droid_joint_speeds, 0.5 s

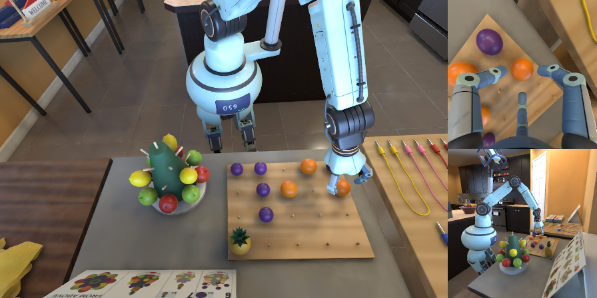R joints -17 39 102 25 21 -7, 497 209 839, 14 24 -96, 99 0 14, 60, tips 0 -38 146, 33 19 146, -33 19 147. Torso joints 278. Base. Camera 721 -166 1426, -60 10 -80, 25 97 -7

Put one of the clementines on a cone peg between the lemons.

[-0.02, 0.14, -0.07, 0.07, -0.07, -0.06, 0.57, 0.000, 0.000, 0.000, 0.000, 0.000, 0.000, 0.000, 0.000, 0.000, 0.000, 0.000, 0.000, 0.000]
